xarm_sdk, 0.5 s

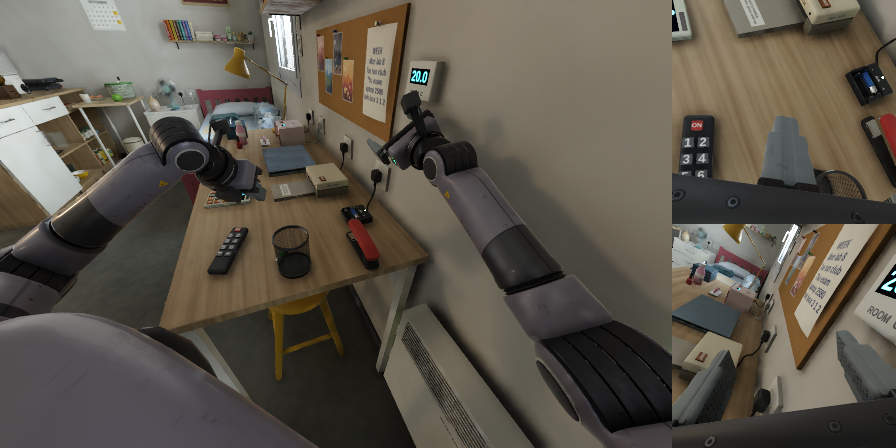R 680 160 1033, 76 65 1, 51 -60 62, 94. L 476 398 911, 67 8 -74, 23 -97 11, 0. Camera 137 38 1171, 72 35 -60, 43 -90 0
right.set_servo_cartesian([679.9, 160.5, 1033.3, 89.5, -51.7, 130.8])
right.set_gripper_position(850)
left.set_servo_cartesian([475.9, 398.0, 911.4, 171.9, -41.9, 18.6])
left.set_gripper_position(0)

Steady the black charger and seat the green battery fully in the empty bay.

right.set_servo_cartesian([680.0, 160.6, 1033.1, 89.5, -51.7, 130.8])
left.set_servo_cartesian([467.2, 406.8, 896.1, 173.3, -45.0, -3.5])
left.set_gripper_position(136)
